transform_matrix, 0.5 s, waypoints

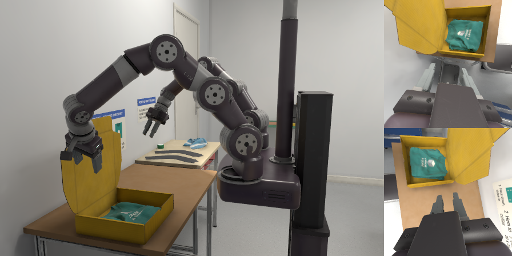R 560 -243 323, 27 50 -82, 95 1 31, 26. L 526 263 319, 28 -49 -82, -95 -1 -32, 61. Base. Camera -45 1015 580, 29 -94 -16, -96 -29 0
right matrix: -0.163 0.949 0.269 0.560 0.866 0.007 0.500 -0.243 0.473 0.314 -0.823 0.323; gripper: 0.026
left matrix: -0.153 -0.947 0.284 0.526 -0.871 -0.007 -0.491 0.263 0.466 -0.322 -0.824 0.319; gripper: 0.061
base: 0.000 0.000 0.000

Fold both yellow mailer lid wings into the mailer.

right matrix: -0.163 0.949 0.269 0.572 0.866 0.007 0.501 -0.243 0.474 0.314 -0.823 0.323; gripper: 0.031
left matrix: -0.152 -0.947 0.284 0.543 -0.871 -0.008 -0.491 0.262 0.467 -0.322 -0.824 0.322
